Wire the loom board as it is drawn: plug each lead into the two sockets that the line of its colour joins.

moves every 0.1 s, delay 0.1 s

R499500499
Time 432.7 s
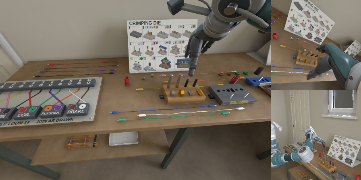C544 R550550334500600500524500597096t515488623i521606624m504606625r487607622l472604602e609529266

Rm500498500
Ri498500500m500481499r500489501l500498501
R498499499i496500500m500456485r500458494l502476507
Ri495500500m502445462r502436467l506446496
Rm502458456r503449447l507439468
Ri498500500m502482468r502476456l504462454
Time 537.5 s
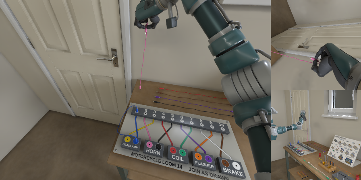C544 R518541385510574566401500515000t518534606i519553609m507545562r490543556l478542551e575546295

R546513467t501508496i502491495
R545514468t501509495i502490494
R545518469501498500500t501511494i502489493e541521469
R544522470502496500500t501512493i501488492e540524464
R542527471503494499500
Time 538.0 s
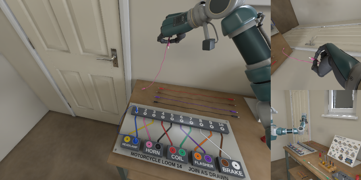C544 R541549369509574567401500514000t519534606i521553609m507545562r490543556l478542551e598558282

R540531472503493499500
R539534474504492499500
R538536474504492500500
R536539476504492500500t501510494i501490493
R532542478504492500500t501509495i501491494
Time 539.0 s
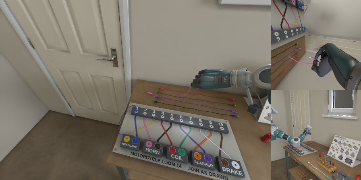C544 R574589347490563577401499487000t518534606i519553609m507545562r490543556l478542551e619584242

R457529494505491500500
R445517495505491501500
R443512495504492501500e488515511
R443508496504492501500e487513513
R443508495504492501500e485514515
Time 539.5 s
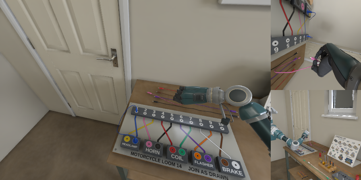C544 R554604344477556580404500472000t519534606i519553609m507545562r490543556l478542551e614595242

R442509495504492501500
R442510495504493501500
R445511496504493502500
R450516496504493502500
R467524498503495501500
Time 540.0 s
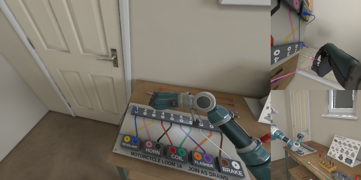C544 R525609343465549580409500459000t519534606i519553609m507545562r490543556l478542551e605603251

R484529499
R496524499
R499516499
R499509499
R499507499
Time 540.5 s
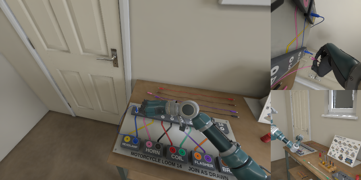C544 R516620342461547579410500455000t519534606i519553609m507545562r490543556l478542551e599610250

hold
hold
hold
hold
hold
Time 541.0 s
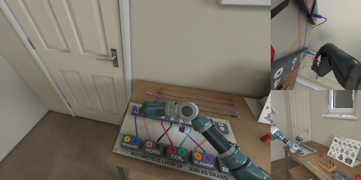C544 R516622342461547579410500455000t519534606i519553609m507545562r490543556l478542551e599611250

hold
R499500500
hold
R500500500
hold
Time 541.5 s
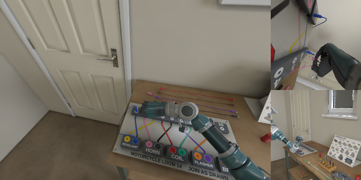C544 R516622342461547579410500455000t519534606i519553609m507545562r490543556l478542551e599611250

hold
hold
hold
hold
hold
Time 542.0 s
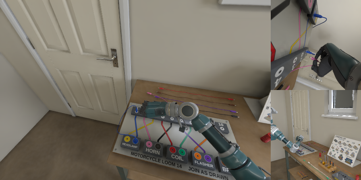C544 R516622342461547579410500455000t519534606i519553609m507545562r490543556l478542551e599611250

hold
hold
hold
hold
Rt499505497i501494497
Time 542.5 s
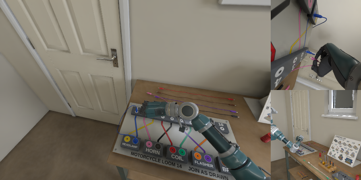C544 R516622342461547579410500455000t519534606i519553609m507545562r490543556l478542551e599611250

hold
hold
hold
hold
hold
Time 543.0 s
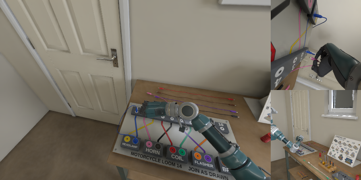C544 R516622342461547579410500455000t518534606i519553609m507545562r490543556l478542551e599611250

hold
hold
hold
hold
hold
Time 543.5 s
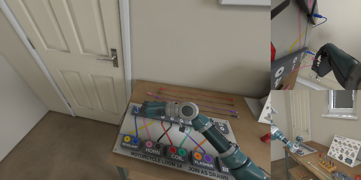C544 R516622342461547579410500455000t518534606i519553609m507545562r490543556l478542551e599611250

hold
hold
hold
hold
hold
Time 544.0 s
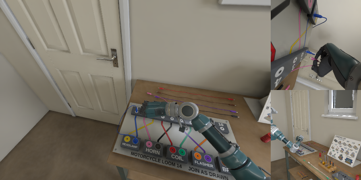C544 R516622342461547579410500455000t518534606i519553609m507545562r490543556l478542551e599611250

hold
hold
hold
hold
hold
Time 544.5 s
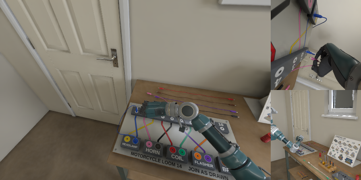C544 R516622342461547579410500455000t518534606i519553609m507545562r490543556l478542551e599611250

hold
hold
hold
R498506501499500501500
R498512502498500503500
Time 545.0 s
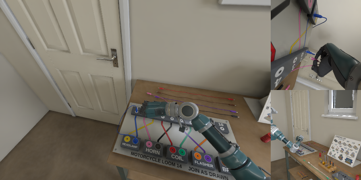C544 R516622342461547579410500455000t518534606i519553609m507545562r490543556l478542551e599611250

R498515503497500503500
R498512502498500503500
R498509501
R499506499
R499504499
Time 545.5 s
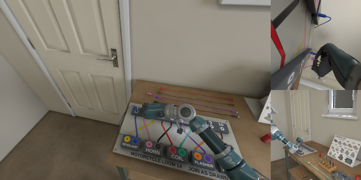C544 R516628343458548577411495455000t518534606i519553609m507545562r490543556l478542551e596613249

R499504498
R499503497
R499501496
R499500495
R499500494
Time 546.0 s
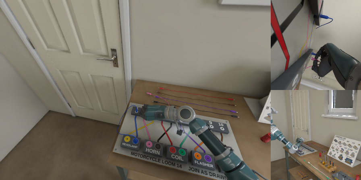C544 R516630342458547578411495455000t518534606i519553609m507545562r490543556l478542551e596614248

hold
R499501498
R498501500
R498501501t501506497
R499501501t502507496i502492495
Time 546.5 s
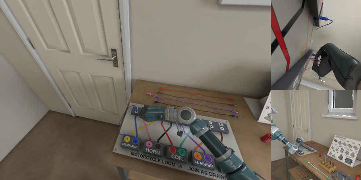C544 R516630341458547578411495455000t517534606i519554609m507545562r490543556l478542551e596614247

R499501500t502508495i502491494
Rt502509495i502490494
R499501499t502510494i502489493
Rt502512493i502488492
hold
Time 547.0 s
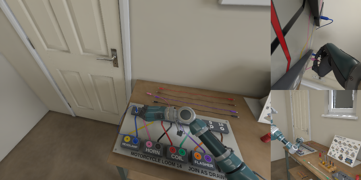C544 R516630342458548578411495455000t517535606i519554609m507545562r490543556l478542551e596614247

hold
Rt503518488i504482486m500500501r500499501
R499501499t504527480i506475477
R499502499t505527479i507474476
R499503499t505528479i507473475e502498500
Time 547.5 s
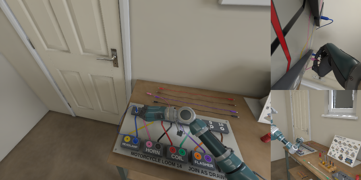C544 R516631342458548578411495455000t517535606i519554609m507545563r490543556l478542551e596614247

R499505499r500501499
R500508499499500501500m500500499
R500510499
R501511499499500501500
R501508499
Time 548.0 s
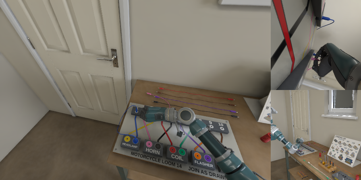C544 R516632342458547577411493456000t517536606i519554610m507545563r490543556l478542551e596615247

R501510499499500500500i508472473
R500510499
R499509499
hold
hold
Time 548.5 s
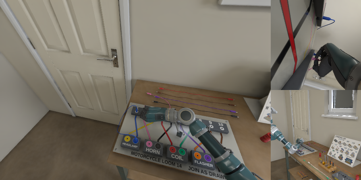C544 R516633343457547578411492456000t516537605i518555610m507545562r490543556l478542551e596615247

R498504499499500498500
R498500498500500497500
R498499498
R498499499
R498499499
Rt505525481i507472475
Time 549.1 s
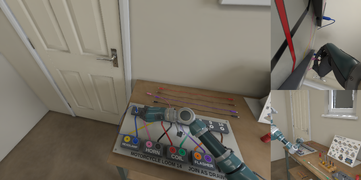C544 R516633342459548577410494456000t517537605i518555610m507545562r490543556l478542551e596614247

Rt504522485i506475480m500501499r500501499l500500499
Rt503518489i505478484m500501498r500501498l500501498
Rt502514492i504482488
Rt502513492i503484488r499500500
Rm500499501l501499501
hold
R499500499
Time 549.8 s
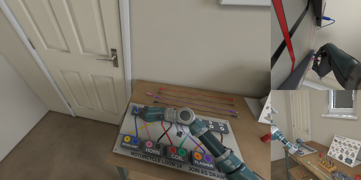C544 R516632342459548578411494456000t517535606i519554610m507545561r489544555l478542550e596614247

hold
Rt501508496i501492495
Rt500501500i500499500
Rt500499500i500501500
Rt500498500i500502500
Rt500497500i500503500
Rt500497500i500503500
Rt500493500i499511499m500499504r500498504l500499503
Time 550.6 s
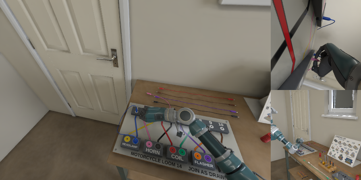C544 R516633342459548577411494456003t517532606i519556610m507545562r489544555l478542550e596614247

Ri498510498m500498507r500499504
Rt500497500i498507498m500498508r500498504l501498506
Rt500501500m499499507r501497504l501499503
Rm499501505r501498504l501498503
Ri500499500m500501504r500499504l501499503
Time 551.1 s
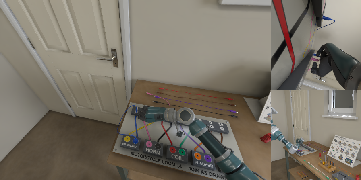C544 R516632342459548577411494456012t517528606i517566608m506543571r490540561l478540556e596614247

R501496495m500501502r500500502
R505491488r500500502
R508485484499501499500m500500501r500500502l500500501
R507480485496502499500l500500501
R505477492492504498500
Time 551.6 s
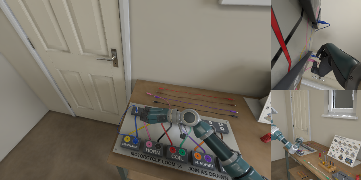C544 R519628337460549577410495457011t517528606i517566608m506544574r490540565l479539559e599613244

R502476499487507498500
R500475504484509498500
R499473506482509498500
R499473507482509499500
R499473508482509500500
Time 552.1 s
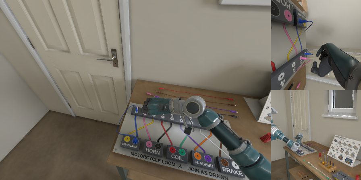C544 R521616338472569567405489471011t517528606i517566608m506543574r490540566l479539559e604604251

R499476510482509500500
R501477512481508501500
R501482513481508502500
R502485513482509503500
R501490511482509503500
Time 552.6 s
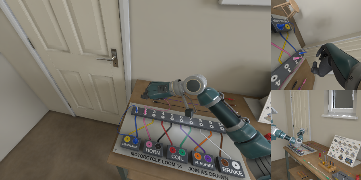C544 R522606343479587545402481491011t517528606i517566608m506543574r490540566l479539559e601595265

R501493509483509503500
R500495508483508504500
R501496508483509505500
R501496509483509506500
R502497509484509507500
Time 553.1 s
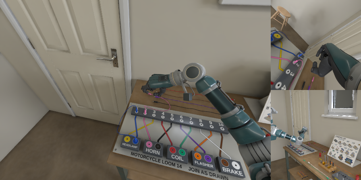C544 R523604347478595520404475514011t517528606i517566608m506543574r490540566l479539559e597591272

R502497509484509508500
R502498509484510508500
R503498510485511508500
R503499510486511509500
R503500511487511509500e498500502
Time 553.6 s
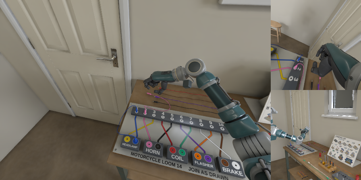C544 R524602352465594498413469538011t517528606i517566608m506543574r490540566l479539559e594590275

R503501512488512509500
R504501512488513509500
R504501512489514510500
R504501512490515509500
R504501512491516508500
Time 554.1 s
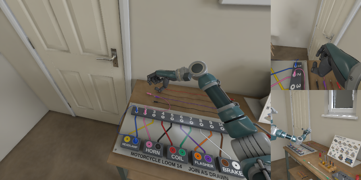C544 R526603358448585488430466563011t517528606i517566608m506543574r490540566l479539559e593591275

R504500513493517507500
R504501512494518506500
R503501511494518505500
R503501511494518504500
R503501512494519503500
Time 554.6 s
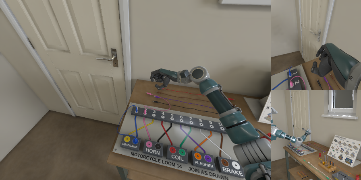C544 R528603365437577496457470585011t517528606i517566608m506543574r490540566l479539559e595594272

R502501511495520502500
R501500510495519500500
R501500509494519499500
R501501509494519499500
R501502508494519499500
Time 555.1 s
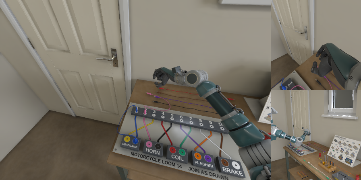C544 R530604371437577510489479597011t517528606i517566608m506543574r490540566l479539559e598593270

R500502508493519498500
R500503508492519497500
R499504507492519497500
R500504506492519498500e490497511
R500504506492519498500e489496512
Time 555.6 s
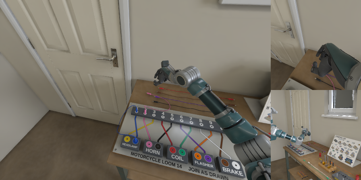C544 R531606376445581520522491597011t517528606i517566608m506543574r490540566l479539559e595592273

R500504506492518498500
R500515508493514498500
R501532513496508499500
R502547512
R501553507
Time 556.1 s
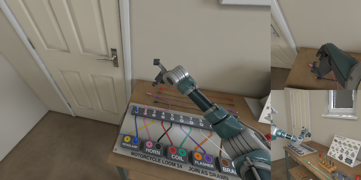C544 R533615381452585523544500590011t517528606i517566608m506543574r490540566l479539559e589592278

R500546501e494516493
R499536499
R499523499
R499516499
R499508499
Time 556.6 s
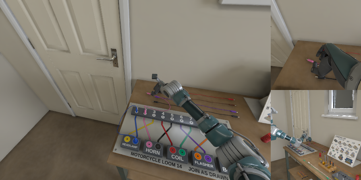C544 R533634382452585523543500590011t517528606i517566608m506543574r490540566l479539559e586600275

R499503499
hold
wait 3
R495505503500502500500
R491511507500503500500
R488517510500503500500
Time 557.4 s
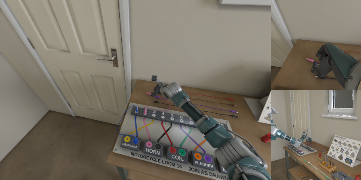C544 R532637382452585524544500590011t517528606i517566608m506543574r490540566l479539559e584601275

R489517509500503500500
R491514506
R495510502500502500500
R498509500
R499508500
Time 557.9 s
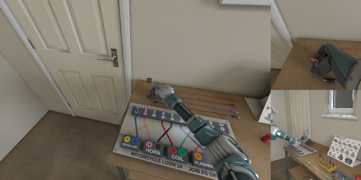C544 R528644386453585525548500588011t517528606i517566608m506543574r490540566l479539559e577604278

R499505500
Rl500501501
hold
R498504498500500500500r500501501l500500502
Rt500501500i500498500
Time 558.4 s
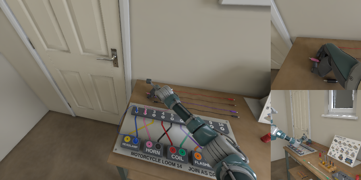C544 R528646387454585526548500588011t517528606i517566608m506543574r490540566l479539558e576604278

Rt501505500i501495500
Rl499500501
Rt500504500i500495500
Ri500495500
Rt500501500i501495500l500500501
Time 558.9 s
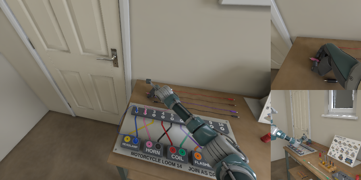C544 R528646387454585525548500588004t518533606i518561608m506543574r490541566l479539559e576604278

Rt500502500i501495500
Rt500503500i501495500
Rt500503500i500495500
Rt500502498i500496498m500500499r500500499
Rt501508496i502492495m500500497r500500497l500500498
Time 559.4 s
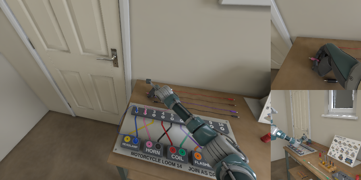C544 R528646387454585525548500588000t518535607i519555609m506543574r490541566l479539559e576604278

Rt502512493i503488492
Rm500500497r500500497l500500498
Rm500500497r500500497l500500498
R499502499m500500497l500500498
R499499499m500500497r500500497l500500498
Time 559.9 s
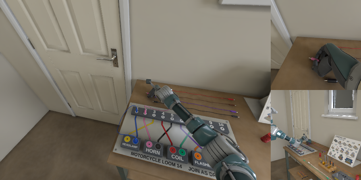C544 R528646387454585525548500588000t518535606i519554608m507544570r490540563l479540556e576604278

R499495499
R499489499t501511494m500500497r499500497l500500498
R499483499t501508496i502492495m500500497l500501498e506492503
R499482499t500506498i501494497m500500497r500501497
R499483499m500500497r500501498l500501498
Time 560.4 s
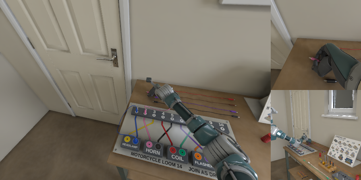C544 R528642386454585526548500587000t518535606i519554608m507544566r490540559l479540553e577603278

R498489499m500501498r500501498
R499494499r500501499l500501499
hold
hold
R499507499t501506497r499501499
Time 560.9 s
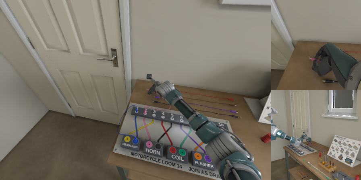C544 R528638386454585526549500587000t517535607i519554609m507545563r490542557l478542551e579601279

R499514499
R499518499
R499515499
R498511499
R498507499
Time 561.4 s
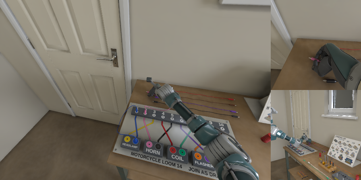C544 R528644386454585526548500587000t518535607i519554609m507545563r490542556l478542551e577603278

R499503500
hold
R499500499
hold
Rt500505498r500501500
